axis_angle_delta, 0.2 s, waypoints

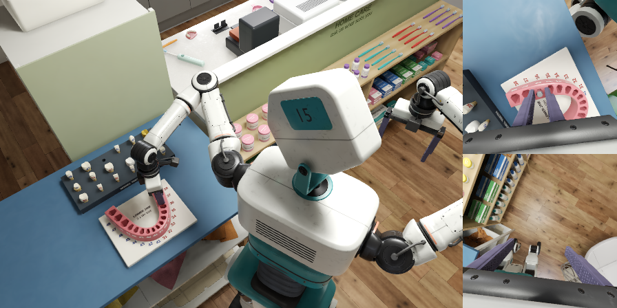R 412 -155 293, 0 0 -100, 0 -100 0, 128. L -36 490 77, 1 -1 -100, -66 -75 0, 25. Base. Camera -471 -140 1235, 50 35 -79, 54 -84 -4

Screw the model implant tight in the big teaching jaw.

right position: 0.0 0.0 0.0
left position: 0.0 0.0 0.0; rotation: -0.02 0.12 0.99 0.9; gripper: 0.0
